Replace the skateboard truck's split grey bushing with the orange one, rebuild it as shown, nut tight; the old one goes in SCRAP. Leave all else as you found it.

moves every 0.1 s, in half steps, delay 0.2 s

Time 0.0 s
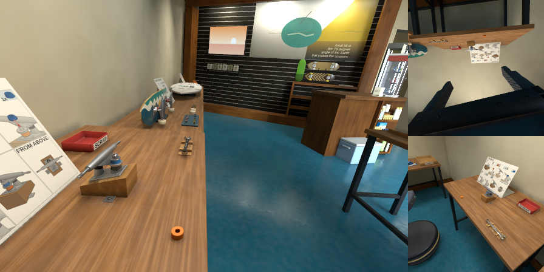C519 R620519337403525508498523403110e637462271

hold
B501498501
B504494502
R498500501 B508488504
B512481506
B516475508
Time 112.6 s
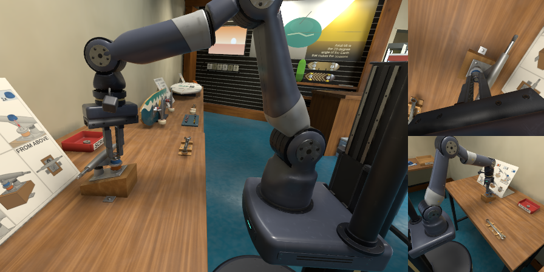C519 R443560364500600500417500444013e521467373

R503500501500618500500
R503500501499616498500
R503500501499616498500
R503500501500618500500
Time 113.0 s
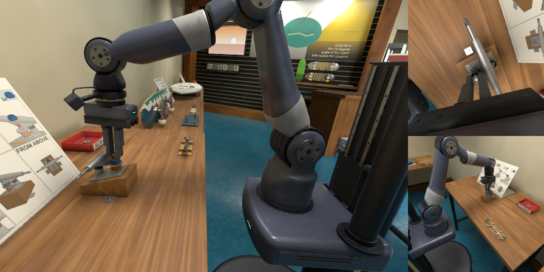C519 R443560364500600500404500527013e521467372

R503500501500618500500
R503500501498618501500
R503500501498616501500
R503500501500614500500
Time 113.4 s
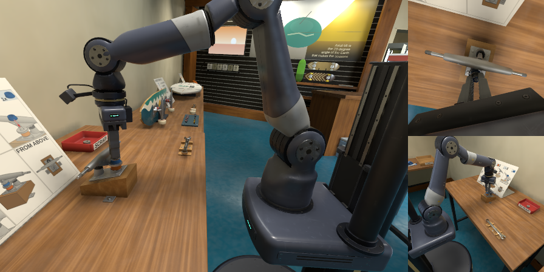C519 R443560364500600500459500591013e521467372

R503500501500614500500
R503500501500618500500
R503500501498618501500
R503500501498618501500
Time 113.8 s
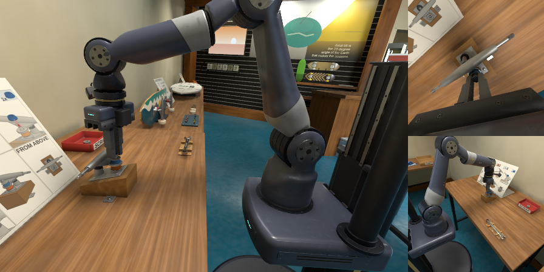C519 R443560365500600500543500590013e521467372

R502500499500614500500
R502500499500616500500
R502500499498616501500
R502500499498618501500
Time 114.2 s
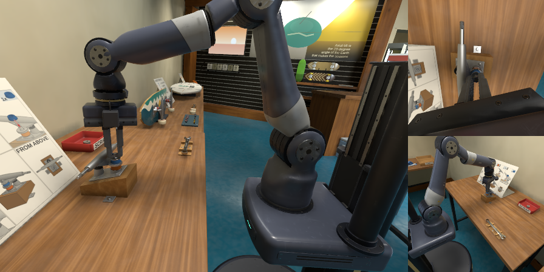C519 R443560365500600500597500525013e521467372

R502500499498618501500
R502500499498616501500
R502498499500590500500
R502498499500546500500
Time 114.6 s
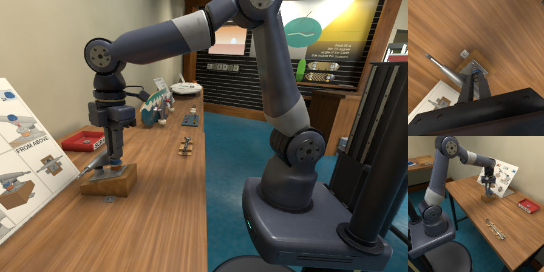C519 R443560365500600500575500434013e521467373

hold
hold
R502498499498498501510
R502498499498498501505
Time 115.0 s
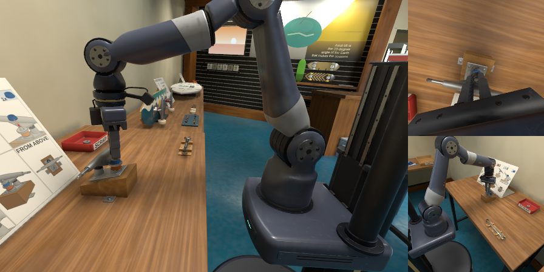C519 R444560365500600500551500414013e521467372

hold
R502498499500500500500
hold
hold
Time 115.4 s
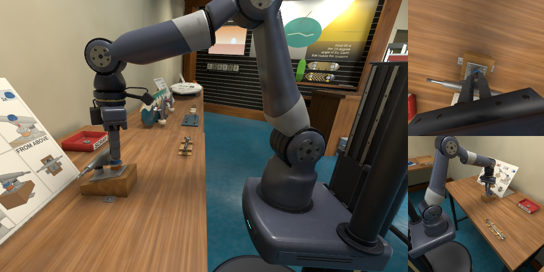C519 R444560365500600500551500414013e521467373

R501500502500490500500
R501500502500450500500
R501498502500408500500
R501498502500388500500
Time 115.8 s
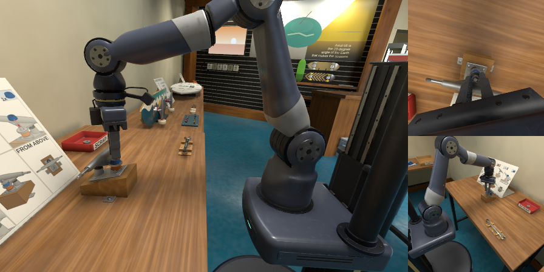C519 R444560364500600500557500418018e521467372

R501498502500386500500
R501500502500384500500
R503500501500386500500
R503498501500384500500
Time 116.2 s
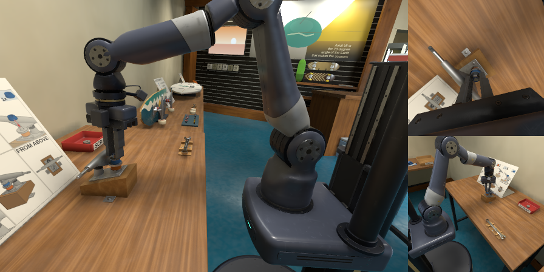C519 R443560364500600500599500485018e521467372

R500498500500386500500
R500498500500384500500
R503500501500386500500
R503498501500386500500
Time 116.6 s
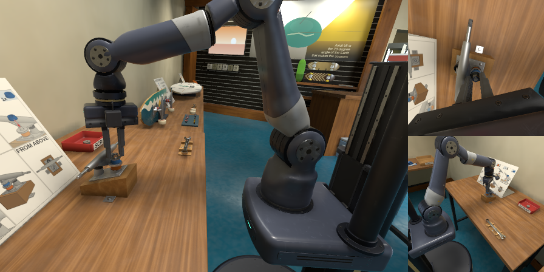C519 R443560364500600500575500566018e521467372

R501498502500384500500
R501498502500386500500
R503500501500384500500
R503500501500384500500
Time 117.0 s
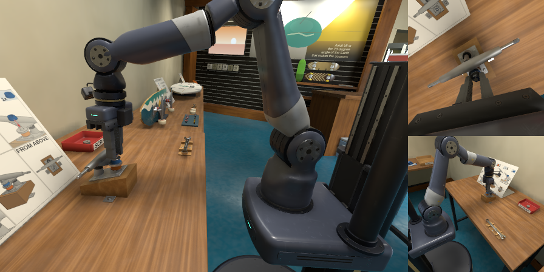C519 R443560364500600500510500600018e521467373

R501498502500386500500
R501498502500384500500
R503500501500384500500
R502500499500386500500
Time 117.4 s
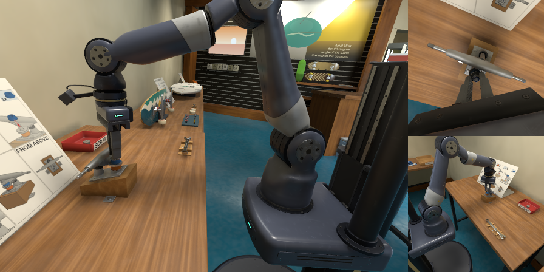C519 R443560364500600500423500564018e521467373

R500498500501386502500
R501498502501386502500
R503498501500386500500
R503500501500386500500
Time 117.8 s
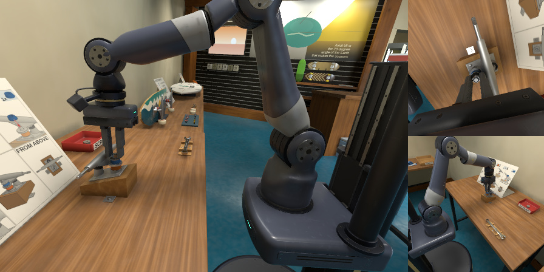C519 R443560364500600500400500494018e521467373

R501500502500390500500
R501498502500426500500
R501498502500466500482
R503498501500490500500
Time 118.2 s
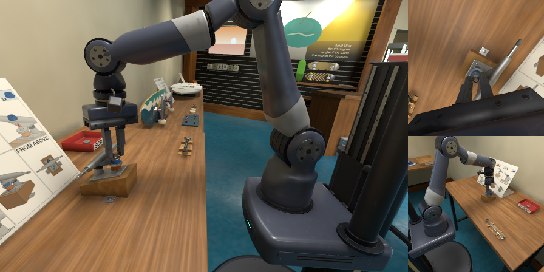C519 R443560364500600500438500421018e521467373

hold
hold
R502500499500508500500
R503500501500548500500
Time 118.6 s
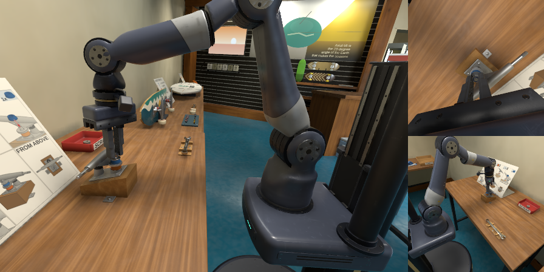C519 R443560364500600500451500413013e521467373

R503500501500592500500
R503500501500612500500
R503500501500614500500
R503500501500616500500
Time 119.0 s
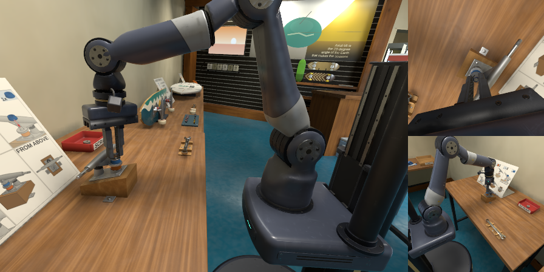C519 R443560364500600500417500444013e521467373

R503500501500618500500
R503500501500616500500
R502500499500616500500
R502500499500616500500
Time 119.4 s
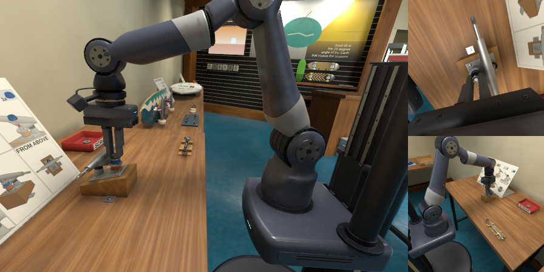C519 R443560364500600500401500516013e521467373

R503500501500618500500
R503500501498618501500
R503500501498616501500
R503500501500618500500
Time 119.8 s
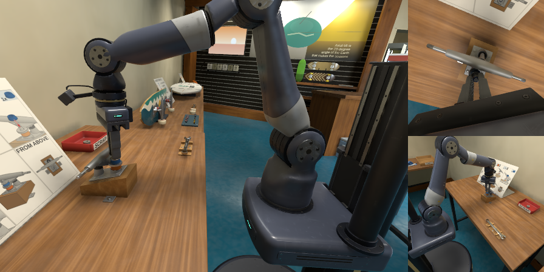C519 R443560364500600500449500586013e521467372

R503500501500618500500
R502500499500616500500
R502500499498614501500
R502500499498616501500
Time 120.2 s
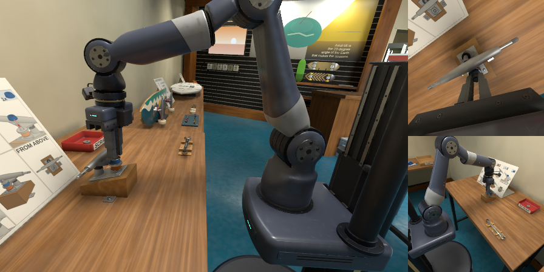C519 R443560364500600500534500594013e521467372

R503500501498618501500
R503500501500618500500
R503500501500618500500
R502500499500616500500
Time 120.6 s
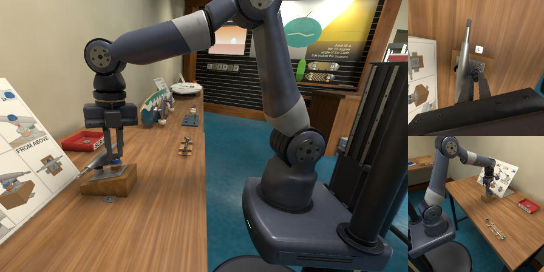C519 R443560364500600500593500536013e521467372

R502500499498616501500
R502500499498616501500
R503500501500608500500
R503500501500568500500
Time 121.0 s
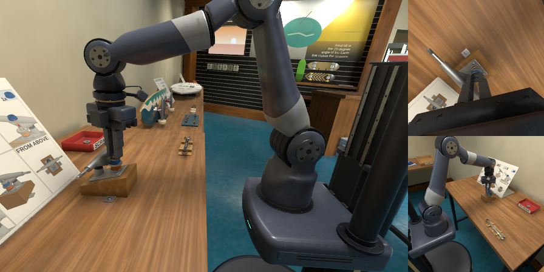C519 R443560364500600500587500451013e521467372

hold
R502498499500504500500
hold
hold
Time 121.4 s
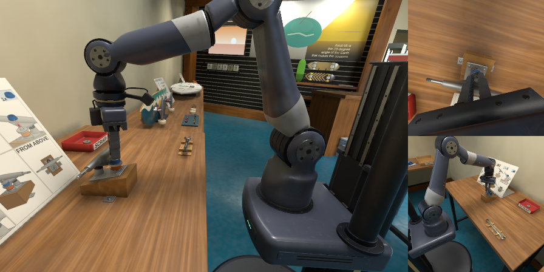C519 R443560364500600500551500414013e521467372

R503498501500500500510
R503498501500500500505
R500498500500490500500
R500500500500450500500
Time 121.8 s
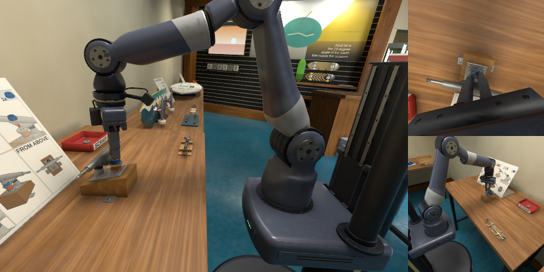C519 R444560364500600500551500414019e521467372

R501500502500410500500
R501498502500388500500
R501498502500386500500
R502500499500384500500
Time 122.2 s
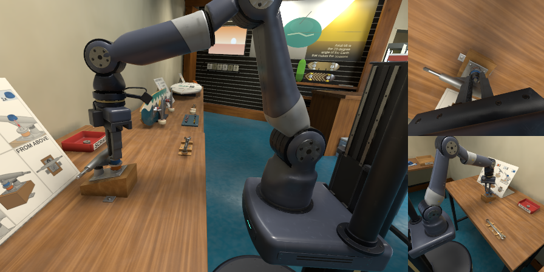C519 R443560364500600500584500445018e521467372

R503500501500384500500
R501498502500384500500
R501498502500384500500
R501498502500386500500
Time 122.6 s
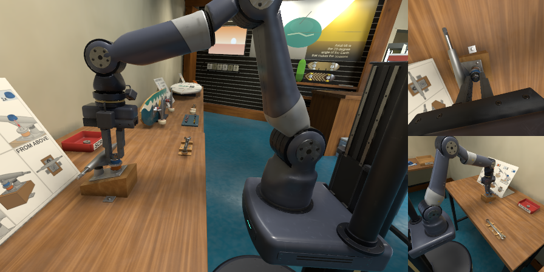C519 R444561364500600500599500517018e521467372

R503498501500386500500
R503498501500384500500
R502500499500384500500
R501500502500384500500
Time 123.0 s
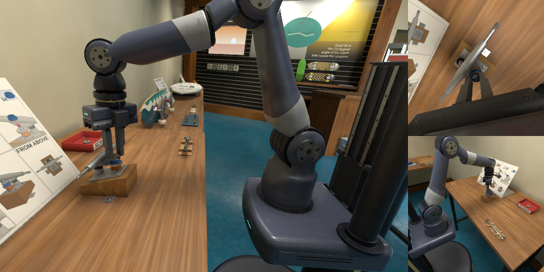C519 R444560364500600500541500591018e521467373

R501498502500386500500
R501498502500386500500
R502500499500384500500
R503500501500382500500
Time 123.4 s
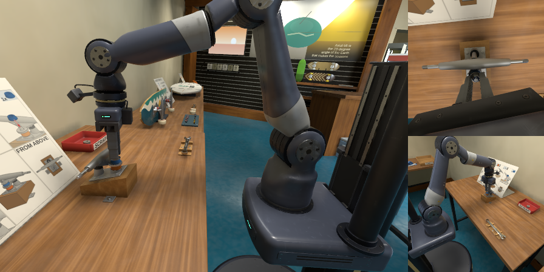C519 R443560364500600500458500591018e521467373

R503498501500382500500
R501498502501384502500
R501500502501386502500
R503500501500386500500
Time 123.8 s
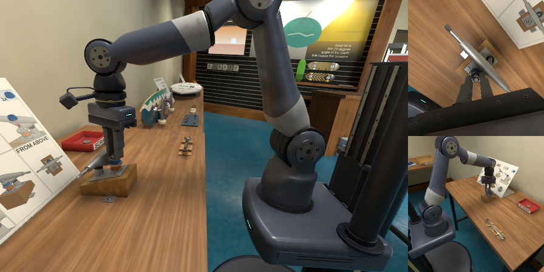C519 R444560364500600499407500536018e521467373

R503498501500384500500
R501498502500382500500
R501498502501390502500
R500500500501428502500
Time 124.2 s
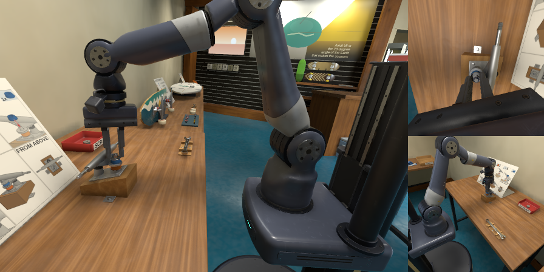C519 R444560364500600500418500443018e521467373

R502498499500466500482
hold
R501498502500498500500
hold
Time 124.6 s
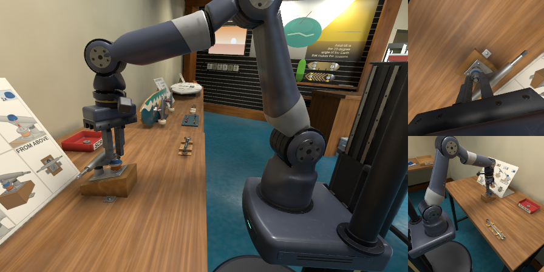C519 R443560364500600500450500413018e521467372

R501500502500508500500
R501500502500548500500
R501500502500592500500
R501500502500614500500
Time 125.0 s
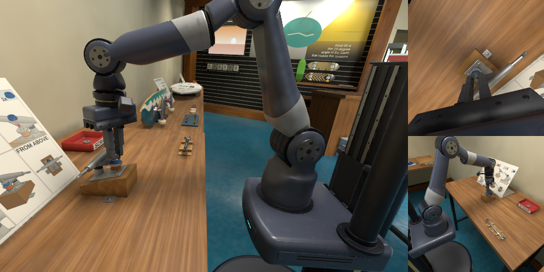C519 R444560364500600500446500416013e521467372

R501500502500616500500
R501500502500616500500
R501500502500616500500
R503500501500618500500
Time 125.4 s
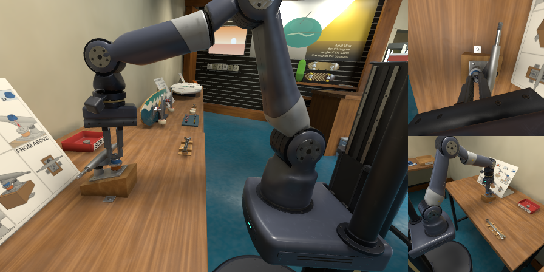C519 R443560364500600500401500483013e521467373

R503500501500616500500
R503500501500616500500
R503500501500614500500
R503500501500616500500
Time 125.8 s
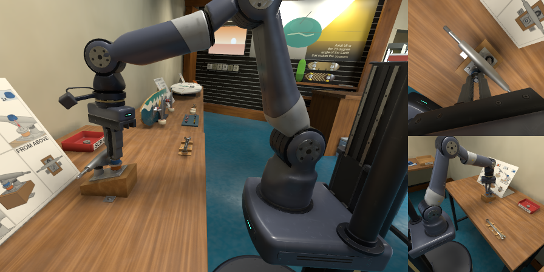C519 R443560364500600500424500565013e521467373

R503500501500616500500
R503500501500616500500
R503500501500618500500
R503500501500618500500
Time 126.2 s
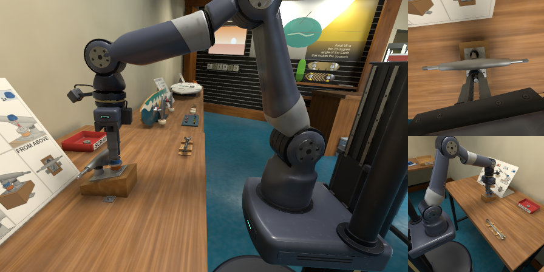C519 R443560364500600500490500599013e521467372

R503500501500618500500
R502500499498614501500
R502500499498616501500
R502500499498616501500
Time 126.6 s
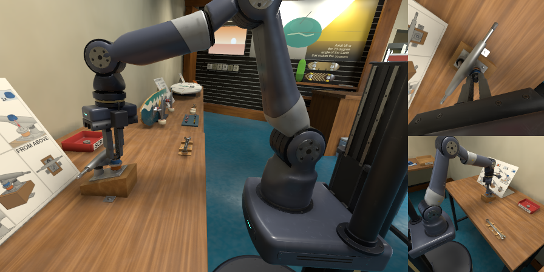C519 R443561365500600500578500563013e521467372

R502500499500616500500
R502500499500616500500
R502500499498618501500
R502500499498616501500
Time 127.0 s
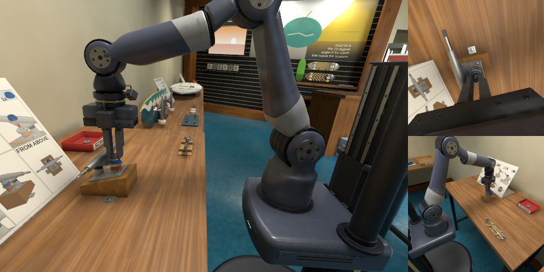C519 R443561365500600500600500493013e521467372

R502500499500608500500
R502500499500568500500
R502500499500524500500
hold
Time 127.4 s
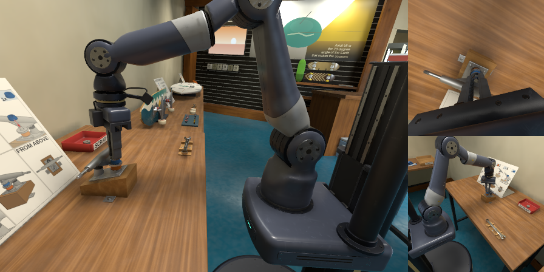C519 R444561365500600500560500420013e521467372

hold
R500500500498498501510
R500500500498498501505
hold
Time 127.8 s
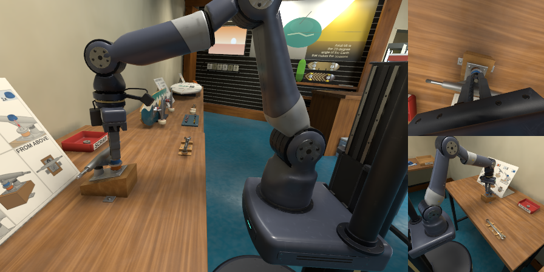C519 R444561365500600500550500414013e521467372

R503498501
hold
hold
R501498502500492500500
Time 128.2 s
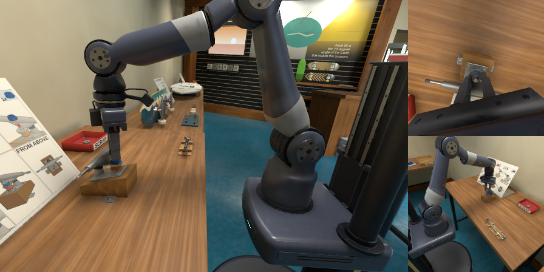C519 R443561364500600500551500414021e521467373

R501498502500452500500
R501500502500410500500
R500500500500388500500
R502498499501384502500
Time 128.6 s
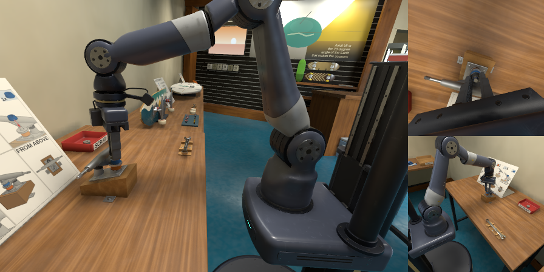C519 R444561364500600500563500423018e521467373

R502498499501384502500
R503498501500384500500
R501500502500386500500
R501500502500386500500
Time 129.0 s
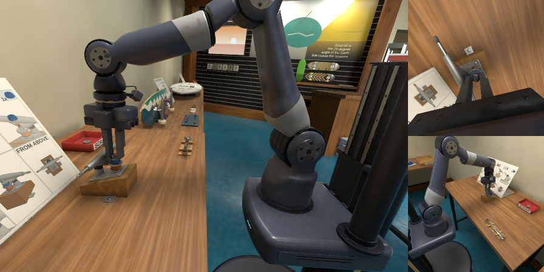C519 R444561364500600500600500507018e521467372

R501498502500384500500
R501498502500384500500
R503498501500384500500
R503500501500384500500
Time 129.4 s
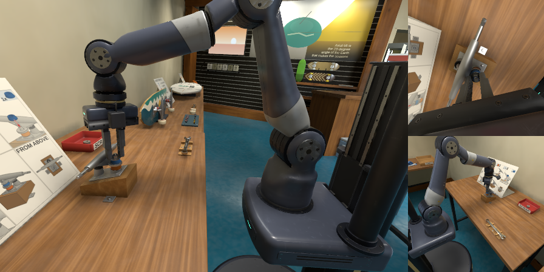C519 R443561364500600500568500573018e521467372

R503500501500384500500
R501498502500384500500
R500498500500384500500
R500500500500386500500
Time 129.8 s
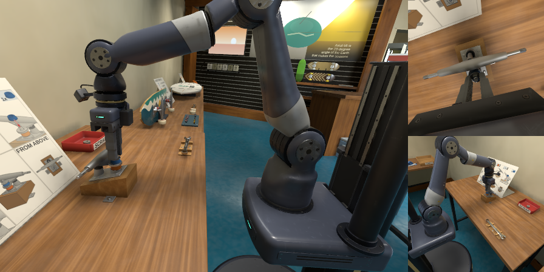C519 R444561364500600500489500599018e521467373

R503500501501384502500
R503498501501384502500
R503498501500384500500
R501498502500384500500
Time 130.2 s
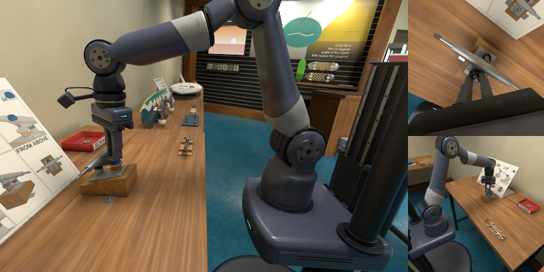C519 R443561364500600500417500556018e521467373

R501498502500386500500
R501498502500384500500
R501500502501386502500
R503500501501392502500
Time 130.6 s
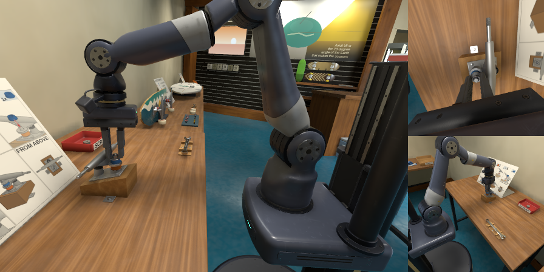C519 R443561364500600500404500472018e521467373

R502498499500428500500
R500498500500464500482
hold
R503500501
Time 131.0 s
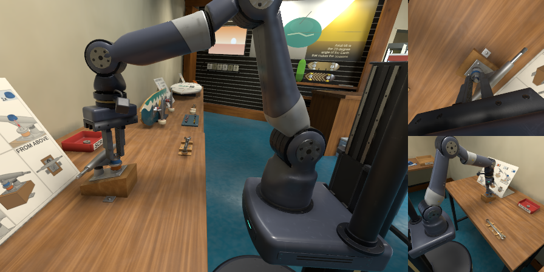C519 R443561364500600500449500414018e521467372

hold
R503500501500508500500
R503500501500544500500
R503500501500584500500
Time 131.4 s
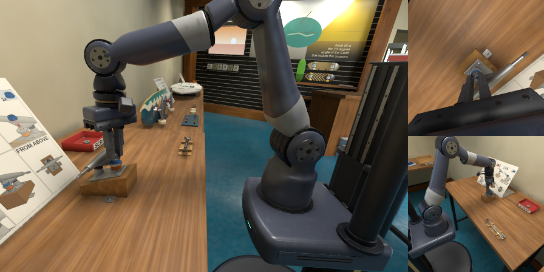C519 R443561364500600500451500413013e521467372

R502500499500602500500
R502500499500608500500
R502500499498608501500
R502500499498606501500
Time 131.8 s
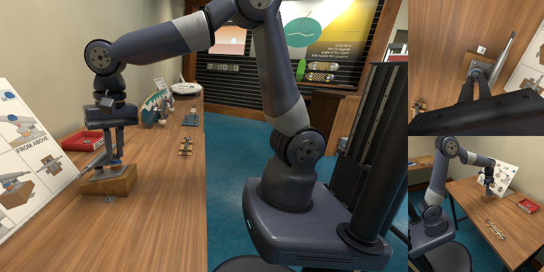C519 R443561364500600500409500458013e521467372

R502500499500608500500
R502500499500608500500
R502500499498606501500
R502500499498608501500
